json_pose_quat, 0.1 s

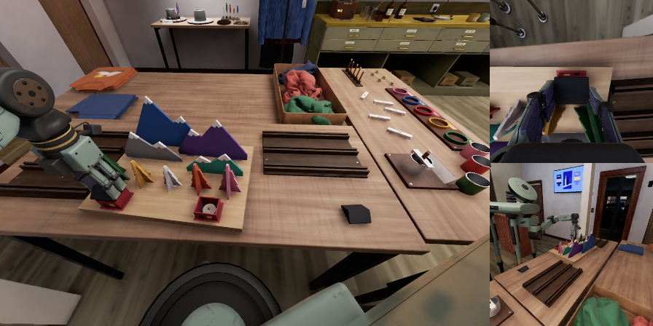R 609 193 940, 0 1 -100, 50 86 1, 56. Base. Camera 229 -31 1309, 63 -27 -73, -39 -92 0
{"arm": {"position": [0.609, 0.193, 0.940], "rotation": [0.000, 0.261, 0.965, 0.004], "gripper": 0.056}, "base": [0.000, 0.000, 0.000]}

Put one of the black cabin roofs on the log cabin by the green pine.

{"arm": {"position": [0.610, 0.193, 0.938], "gripper": 0.046}}
